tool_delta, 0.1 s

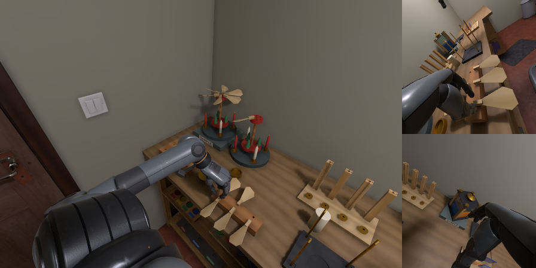R 554 322 0, 0 100 0, 81 0 59, 96, tips 17 -13 122, 29 106 123, 6 107 125, -18 107 121. L 65 576 418, 7 100 2, -93 6 37, 4, tips 17 -31 123, 25 -61 125, 6 -44 75, -13 -40 67. Base. Head 54 36. Camera 1471, 0 59 81, 100 0 0

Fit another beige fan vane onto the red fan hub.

R500500500t500500500 L501498507500500500499t500500500i500500500m500500499r500500500 B500500500 E500500
